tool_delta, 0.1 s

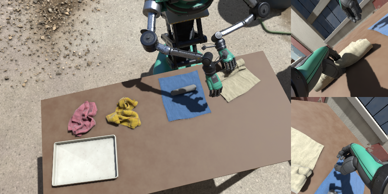R 307 1249 609, -1 100 0, 45 1 -89, 24, tips 15 27 124, 21 66 125, 4 66 125, -13 67 122, -27 69 109. L 422 1327 779, 24 84 -48, -28 53 80, 25, tips 18 -24 125, 21 -64 126, 4 -63 125, -13 -60 122, -28 -58 109. Base. Camera 2154, -6 91 42, 100 7 0

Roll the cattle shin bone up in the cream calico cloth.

R500500500500500500501t500499500i500501500m500501500r500500500l499499500 L500497503489499499485t499472491i500515495m501507497r501505498l500499500 B500500500
